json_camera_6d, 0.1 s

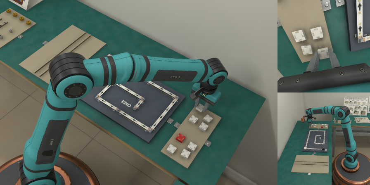R 268 61 1447, -7 63 78, -79 -51 34, 29. Camera 1179, 7 -63 -78
{"arm": {"position": [0.268, 0.061, 1.447], "rotation": [-0.613, 0.586, -0.529, -0.787, -0.514, 0.342], "gripper": 0.029}}

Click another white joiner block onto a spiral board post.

{"arm": {"position": [0.242, 0.033, 1.441], "rotation": [-0.606, 0.591, -0.532, -0.793, -0.504, 0.343], "gripper": 0.000}}
